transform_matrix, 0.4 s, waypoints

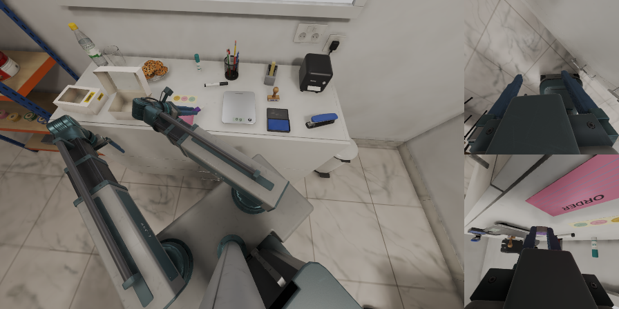R 526 -227 895, 2 -78 -63, 100 2 0, 21. L 619 197 806, 0 0 -100, 4 -100 0, 80. Camera 8 -39 1484, 33 -28 -90, -64 -76 0
right matrix: -0.011 1.000 0.020 0.526 0.625 0.022 -0.780 -0.227 -0.780 0.004 -0.625 0.895; gripper: 0.021
left matrix: 0.999 0.043 0.001 0.619 0.043 -0.999 0.002 0.197 0.001 -0.002 -1.000 0.806; gripper: 0.080

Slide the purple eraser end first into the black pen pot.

right matrix: -0.011 1.000 0.020 0.526 0.625 0.022 -0.780 -0.228 -0.781 0.004 -0.625 0.898; gripper: 0.000
left matrix: 0.999 0.043 0.001 0.619 0.043 -0.999 0.002 0.197 0.001 -0.002 -1.000 0.808
